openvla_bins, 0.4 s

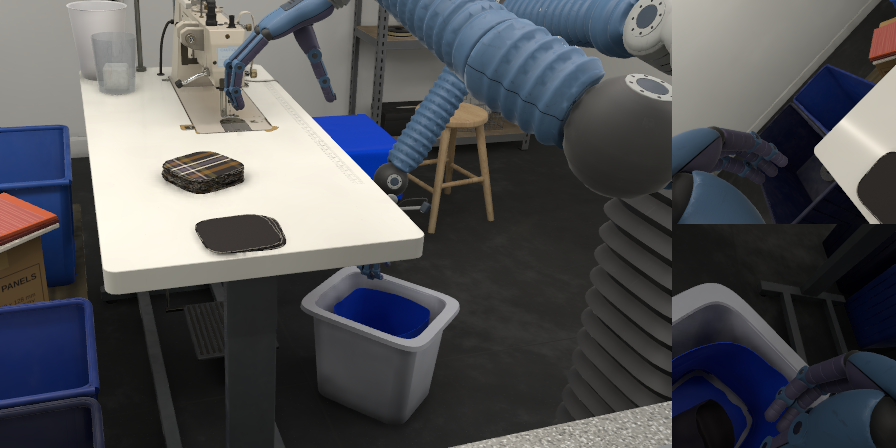R 120 114 1934, 10 76 64, -51 59 -62, 36, tips 15 16 144, 23 67 142, 6 67 142, -10 68 138. L -74 -183 1076, -5 90 43, 95 -9 28, 116, tips 15 27 139, 23 -111 142, 6 -111 142, -11 -111 137. Camera 1307, 5 -90 -43

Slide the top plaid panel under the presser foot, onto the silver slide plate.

130 62 88 124 109 128 80 128 128 128 128 128 128 128 128 128 128 128 128 128 128 128 128 128 128 255 128 128 128 128 128 128 128 128 128 128 128 128
